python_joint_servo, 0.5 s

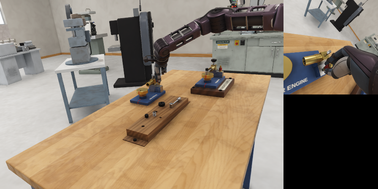R joints 96 47 -120 68 66 -77 108, 576 -419 83, 0 0 -100, 19 -98 0, 6, tips 12 28 104, 22 46 106, 5 46 105, -8 36 47, -18 35 43. Torso joints 677. Camera 504 569 379, 16 -92 -35, -99 -13 -10
arm.servo_j([1.684, 0.814, -2.094, 1.180, 1.159, -1.336, 1.886])
arm.gripper.move(0.006)
arm.move_thumb(0.012, 0.028, 0.104)
arm.move_index(0.022, 0.046, 0.106)
arm.move_middle(0.005, 0.046, 0.105)
arm.move_ring(-0.008, 0.036, 0.047)
arm.move_little(-0.018, 0.035, 0.043)
torso.move(0.677)

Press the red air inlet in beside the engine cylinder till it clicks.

arm.servo_j([1.681, 0.814, -2.106, 1.210, 1.120, -1.339, 1.933])
arm.gripper.move(0.000)
arm.move_thumb(0.016, 0.045, 0.098)
arm.move_index(0.017, 0.033, 0.100)
arm.move_middle(0.004, 0.040, 0.101)
arm.move_little(-0.018, 0.034, 0.044)
